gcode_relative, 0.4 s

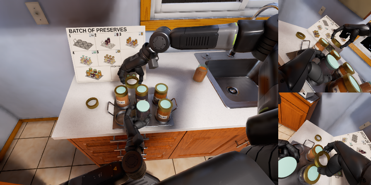R 463 -139 156, 1 0 -100, 46 89 1, 55, tips 15 11 125, 25 81 125, 7 81 125, -10 42 56, -22 42 51. L 349 -147 69, 55 -81 -21, -83 -56 0, 59, tips 15 -10 125, 24 -84 125, 7 -84 125, -10 -43 56, -22 -41 51. Base. Head -20 50. Camera 64 -28 566, 61 -22 -76, -34 -94 0

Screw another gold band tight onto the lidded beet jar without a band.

T1 G91 G1 X-64.4 Y-6.2 Z-3.1 A0.4 B-0.2 C15.6 S40.0
T2 G91 G1 X-0.4 Y-0.1 Z0.1 A0.0 B0.0 C0.0 S43.9
